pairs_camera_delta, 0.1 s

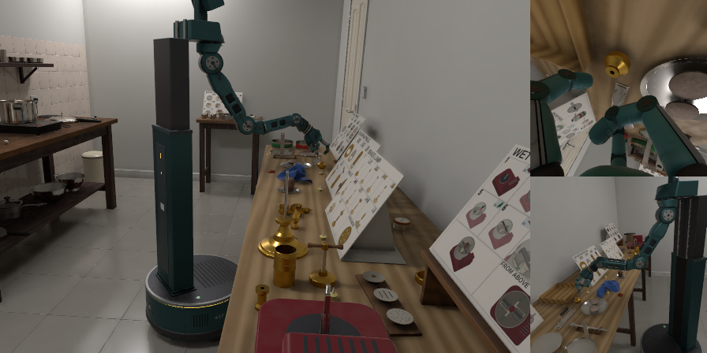R 288 -128 2180, 30 72 62, -91 1 42, 57, tips 0 -44 146, -19 -11 99, -39 22 153. Base. Camera 535, 4 -96 -26

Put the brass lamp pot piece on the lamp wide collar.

position x=+3 y=+15 z=+5 grip=-1 thumb thumb_x=+0 thumb_y=+0 thumb_z=+0 index index_x=+0 index_y=+0 index_z=+0 middle middle_x=+0 middle_y=+0 middle_z=+1 | base forward=+0 left=+0 turn_left=+0.0
